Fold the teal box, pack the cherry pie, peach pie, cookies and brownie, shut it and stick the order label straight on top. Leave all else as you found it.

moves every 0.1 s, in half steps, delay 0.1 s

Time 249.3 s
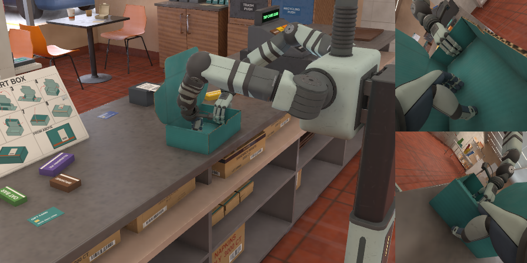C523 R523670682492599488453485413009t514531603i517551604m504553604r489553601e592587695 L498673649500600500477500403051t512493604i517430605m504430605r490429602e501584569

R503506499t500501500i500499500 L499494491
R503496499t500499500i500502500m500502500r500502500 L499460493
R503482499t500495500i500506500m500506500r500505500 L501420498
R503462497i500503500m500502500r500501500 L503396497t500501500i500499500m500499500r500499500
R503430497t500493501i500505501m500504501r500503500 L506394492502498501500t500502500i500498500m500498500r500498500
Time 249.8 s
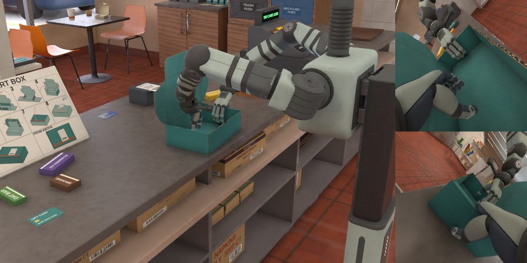C523 R523668683494599488453486413015t514528603i517555604m504557604r489557602e593585695 L497663649500600500476500403050t513492604i517430605m504430605r490429602e502578567

R504408495 L506404485500492500500t500501500i500499500r500499500
R506406492501502498500t499492501i500506501m500506501r500506501 L506436461500474500500t500503500i500497500m500497500r500497500
R512422488502502496500t499496500i500502500m500502500r500502501 L508466436501456498500t500501500i500499500m500499500r500499500e500472433
R523450477503504497500t499494500i500505500m500505500r500504500 L509484421501446498500t500503500i500497500m500497500r500497500e500480424
R531474468506506496500t500498500i500501500m500501500r500501500 L510484420500446500500t500501500i500499500m500499500r500499500e507478433
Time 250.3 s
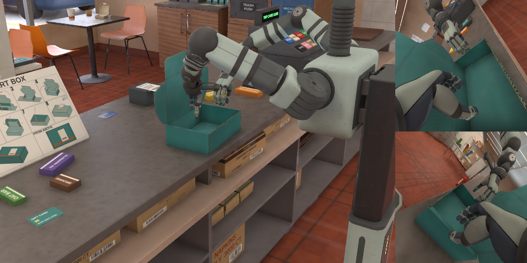C523 R525647681495599489451488414028t513520604i517560605m504561605r489561602e599571694 L499645640500600500499500400055t513494604i517427605m504427605r489427602e505564554

R538484466506506496500t500495500i500505500m500505500r500504500 L512484420498446499500t500503500i500497500m500497500r500497500e512476442
R540486467507506494500t500497500i500502500m500502500r500502500 L511484422498446499500
R540486467506506496500t500494500i500505500m500505500r500505500 L510484424498444499500
R540488467506508496500t500498500i500502500m500502500r500502500e528474495 L509486428500448500500
R538486466504508495500t500495500i500505500m500505500r500505500e528476495 L507492453500468500500t500501500
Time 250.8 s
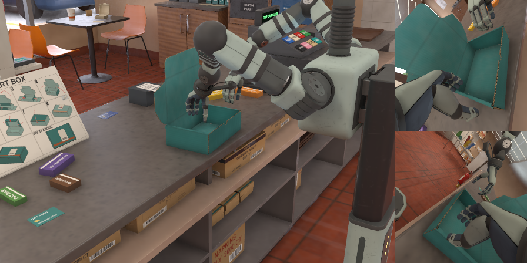C523 R535643673498600495446495416039t513514604i517565605m503567605r489565602e607560691 L501641619501600500547500412060t513497604i517424605m504424605r489424602e508557538

R538486466505506493500t500493500i500507500m500507500r500507500e526476489
R537486468507506494500t500490500i500510500m500510500r500510500 L501500498
R537488470507506494500t500491500
R524492480m500504500
Rm500500501
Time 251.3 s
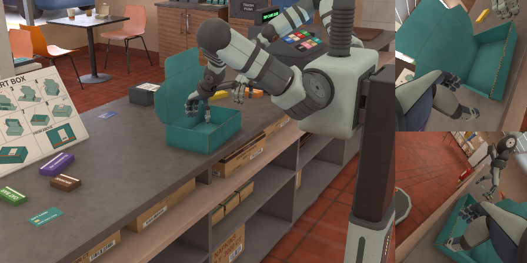C523 R544640665503600500441502420060t512504604i517576605m503577605r489576602e615553688 L501640615501600500555499416061t513498604i517424605m504424605r489424602e510555535

Rm500499500
hold
hold
hold
R505498498
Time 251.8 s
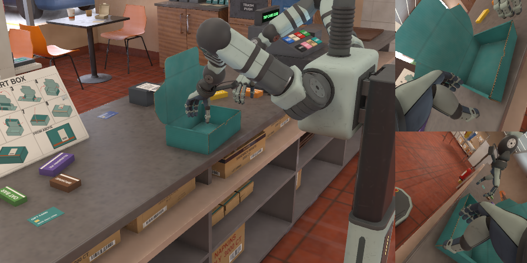C523 R544640665503600500441502420062t512502604i517576605m503576605r489576602e616552688 L501640615501600500555499416061t513498604i517424605m504424605r489424602e510555535

R505496498 L505500498
hold
hold
hold
B498496500
B492486500
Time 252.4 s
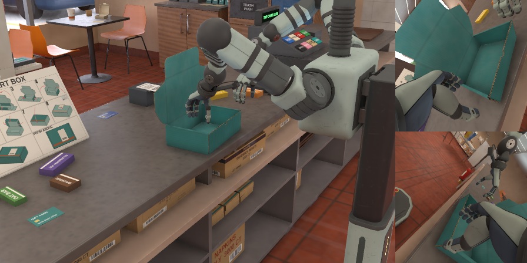C523 R545640665503600500441502420062t512502604i517576605m503576605r489576602e616552688 L502641615501600500555499416061t513498604i517424605m504424605r489424602e510555535

B484473499
B478461499
B474454498
B474454498
B478461499
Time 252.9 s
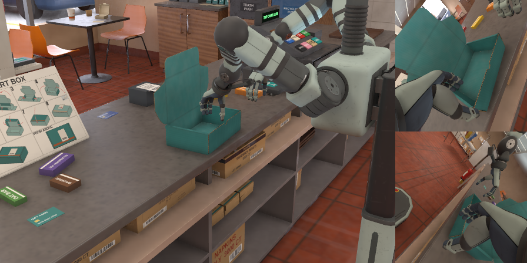C523 R561640672503600500440502420062t512502604i517576605m503576605r489576602e633552696 L517640623501600500555500416061t513498604i517424605m504424605r489424602e526555543

B485472500
L485504489501498498500 B493486500
B499492500
L492502492 B503486499
B506473499
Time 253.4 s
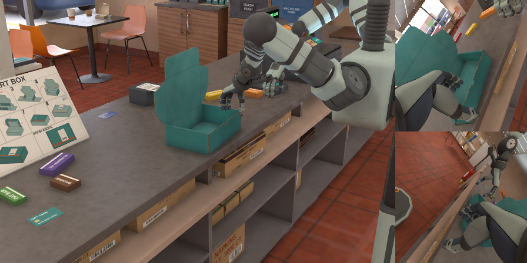C523 R574640679503600500440502420062t512502604i517576605m503576605r489576602e644552702 L530640630501600500555499417061t513498604i517424605m504424605r489424602e538556550

B508460499
B509450499
B509444498
B510441498
B510441499
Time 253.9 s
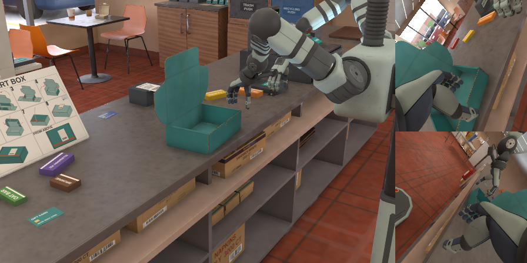C523 R584640700503600500440501420062t512502604i517576605m503576605r489576602e655552722 L540640651500600499554499416061t513498604i517424605m504424605r489424602e547555571

B510443499
B509449499
B508456498
B506466499
B504478499
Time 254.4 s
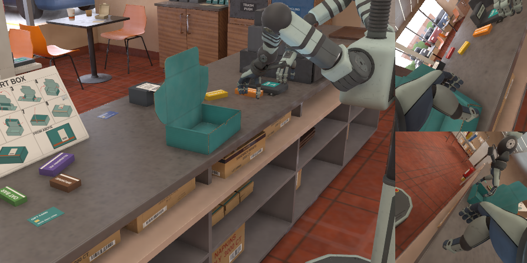C523 R596640726503600500439502420062t512502604i517576605m503576605r489576602e667552748 L552641677501600499554499416061t513498604i517424605m504424605r489424602e559555597

B502490500
B506493500
R498498490 B515485500
B526472499
B534463498
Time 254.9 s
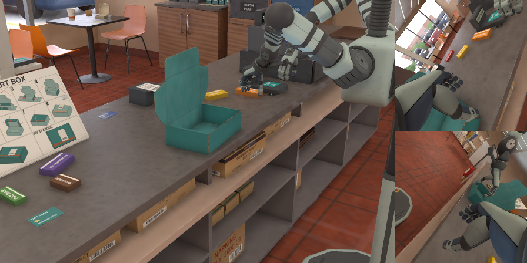C523 R597639732503600501440503420062t512502604i517576605m503576605r489576602e669552757 L553640683501600501554500416061t513498604i517424605m504424605r489424602e561555606

B539458498
B539458498
B535462499
B527471499
B516483500
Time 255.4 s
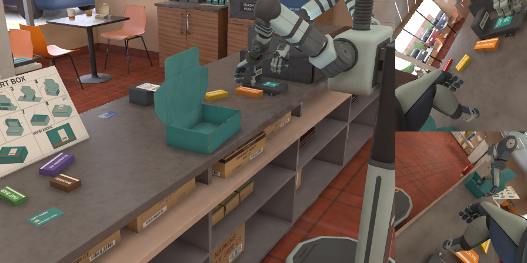C523 R594641765503600499439501421062t512502604i517576605m503576605r489576602e666552784 L550641716501600499553499416061t513498604i517424605m504424605r489424602e557555634

hold
hold
hold
hold
hold
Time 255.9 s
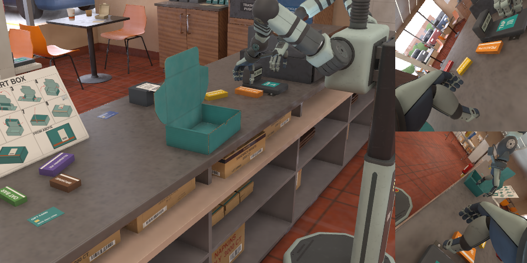C523 R594639767503600501439502421062t512502604i517576605m503576605r489576602e666552790 L550640719501600500554500416061t513498604i517424605m504424605r489424602e556555639

hold
hold
hold
hold
hold
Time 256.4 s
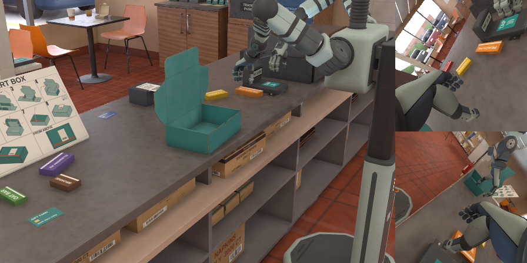C523 R594640769503600500439502421062t512502604i517576605m503576605r489576602e665552790 L549641720501600499554499416061t513498604i517424605m504424605r489424602e556555640

R481502505503500499500m500501500r500501500
R461506514t500499500i500501500r500502500
R452508517503500497500t500495500i500505500m500505500r500505500
R452508517505500498500t500499500i500501500m500501500r501501500
R453508515505500498500t500497500i500503500m500504500r501503500
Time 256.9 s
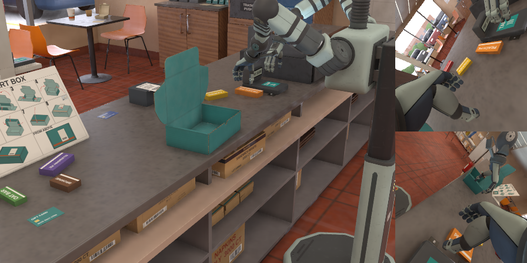C523 R587641771504600502439504421064t512501604i517578605m503578605r489578602e659553789 L549641720501600500554499416061t513498604i517424605m504424605r489424602e556555640

R453506515505500498500m500501500
R454506515505500498500t500495500i500505500m500505500r500505500
R454506515505500498500t500493499i500506500m500507500r500508500
R454508517505500498500t500492499i500508499m500509500r500508500
R451510518505500498500m500506500
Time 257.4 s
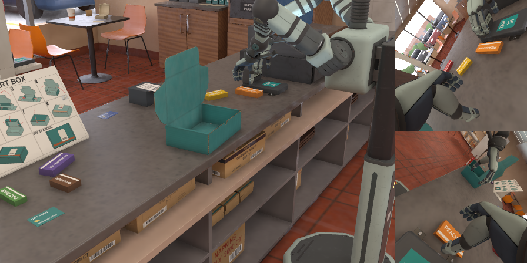C523 R574643775507600506439509421076t512495604i518584605m503584605r490584602e646557787 L549641720501600500554499416061t513498604i517424605m504424605r489424602e556555640

R444524520505500498500
R439536520507500499500
R460528513
R485510505
hold
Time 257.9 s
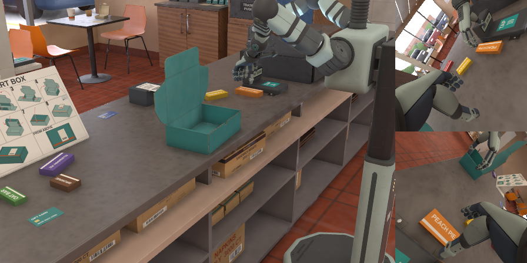C523 R560649780509599511440514422081t512489603i518589604m503589605r490590602e633566783 L549641720501600500554499416061t513498604i517424605m504424605r489424602e556555640

hold
R504498500500500500500
hold
R501520498500498500500t500501500i500499500r500498500
R503556493500496500500t500506502i500497501m500498500
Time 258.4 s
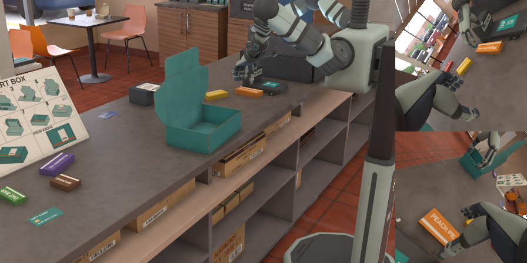C523 R560649780509599511440514422081t512489603i518589604m503589605r490590602e633566783 L549640720501600500554499416061t513498604i517424605m504424605r489424602e556555640

R507576490t500501500i500499500m500499500r500499500
R506570492500498500500t500503501i501500500r500498500
R504558495t500508502i500499501m500499501
R503552497t500501501i500501500m500497500
R504538500
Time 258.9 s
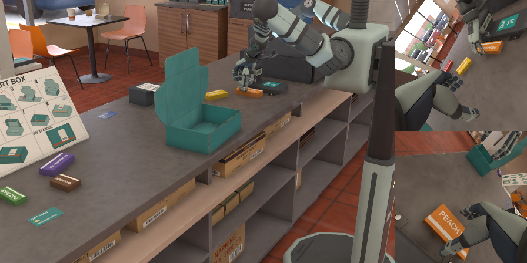C523 R560665778509599511442514420080t512494605i518584606m503588605r490587602e628575784 L549641720501600500554499416061t513498604i517424605m504424605r489424602e556555640

R503518499
R503504499
hold
Rt500503500i500499500m500497500r500497500
Rt500505500i500497500m500495500r500496500
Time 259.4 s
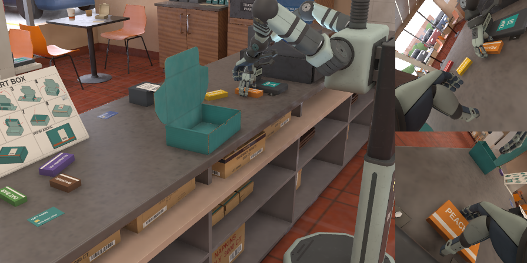C523 R560671778508599511441514420079t512494604i518585606m503585605r490586602e627578784 L549641720501600500554499416061t513498604i517424605m504424605r489424602e556555640

Rm500495500r500496500
Rt500504500i500496500m500495500r500496500
Rt500504500i500496500m500495500r500496500
Rt500504500i500496500m500495500r500496500
Rt500504500i500497500m500495500r500496500
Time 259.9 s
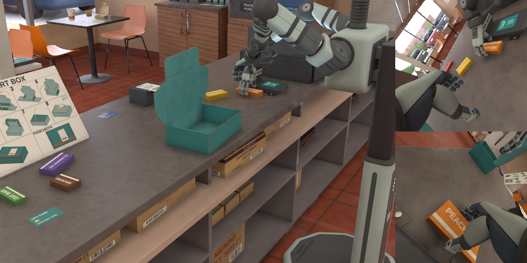C523 R560671778508599511441514420065t512501605i518579606m503577605r490580602e627578784 L549641720501600500554499416061t513498604i517424605m504424605r489424602e556555640

Rt500504500i500497500m500495500r499496500
Rt500504500i500497500m500495500r499496500
Rt500504500i500497500m500495500r500496500
Rt500499500i500497500m500495500r500495500
Ri500497500m500499500r500495500
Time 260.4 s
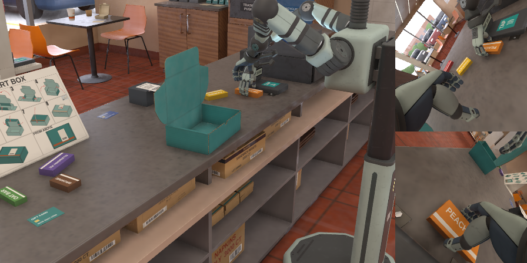C523 R560671778508599511441514420055t512505605i517575606m503571605r489574602e627578784 L549641720501600500554499416061t513498604i517424605m504424605r489424602e556555640

Ri500497500r500495500
Ri500497500m500501500r500495500
Ri500497500r500495500
Ri500496500r500500499
Ri500496500r500501500
